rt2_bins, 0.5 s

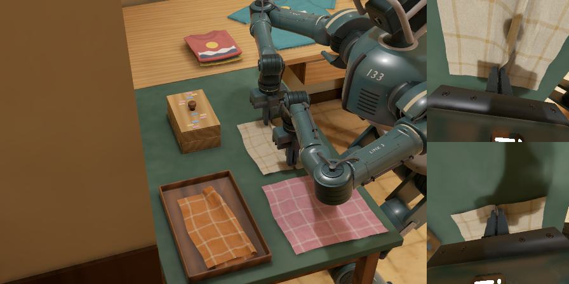R 307 -198 13, 0 0 -100, -100 -1 0, 2. L 310 5 13, 0 0 -100, -100 0 0, 5. Base. Camera 835 1088 1062, -20 -75 -63, -96 28 -3

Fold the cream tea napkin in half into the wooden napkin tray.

0 129 129 147 128 128 128 255 128 128 148 127 126 128 255 128 128 128
